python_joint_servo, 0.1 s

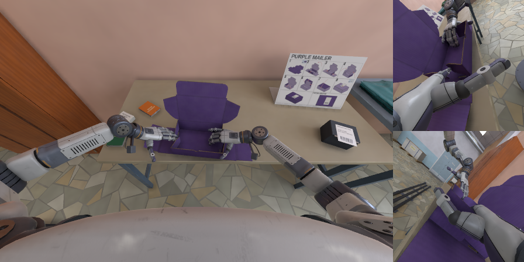R joints 21 41 -41 89 111 -51 -85, 474 -107 780, 12 48 -87, 9 87 49, 6, tips 109 59 55, 20 83 125, 3 79 125, -13 77 122, -36 121 87. L joints 41 60 -64 111 75 -50 -24, 450 198 812, -2 6 -100, -41 91 6, 96, tips 123 -19 42, 27 -145 95, 6 -154 101, -18 -145 98, -38 -123 85. Torso joints 700. Base. Head 0 54. Camera 120 0 1402, 58 0 -81, 0 -100 0
right.servo_j([0.362, 0.712, -0.718, 1.561, 1.937, -0.895, -1.485])
right.gripper.move(0.006)
right.move_thumb(0.109, 0.059, 0.055)
right.move_index(0.020, 0.083, 0.125)
right.move_middle(0.003, 0.079, 0.125)
right.move_ring(-0.013, 0.077, 0.122)
right.move_little(-0.036, 0.121, 0.087)
left.servo_j([0.723, 1.044, -1.120, 1.934, 1.314, -0.877, -0.419])
left.gripper.move(0.096)
left.move_thumb(0.123, -0.019, 0.042)
left.move_index(0.027, -0.145, 0.095)
left.move_middle(0.006, -0.154, 0.101)
left.move_ring(-0.018, -0.145, 0.098)
left.move_little(-0.038, -0.123, 0.085)
torso.move(0.700)
base.move(0.000, 0.000, 0.000)
head.move(0.000, 0.948)

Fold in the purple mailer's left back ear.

right.servo_j([0.375, 0.701, -0.741, 1.537, 1.917, -0.903, -1.467])
right.gripper.move(0.004)
right.move_thumb(0.109, 0.060, 0.055)
right.move_index(0.019, 0.082, 0.125)
right.move_middle(0.004, 0.076, 0.127)
left.servo_j([0.731, 0.994, -1.126, 1.992, 1.147, -0.938, -0.148])
left.move_index(0.028, -0.149, 0.089)
left.move_middle(0.004, -0.152, 0.104)
left.move_ring(-0.018, -0.145, 0.097)
left.move_little(-0.039, -0.123, 0.085)
head.move(-0.003, 0.947)
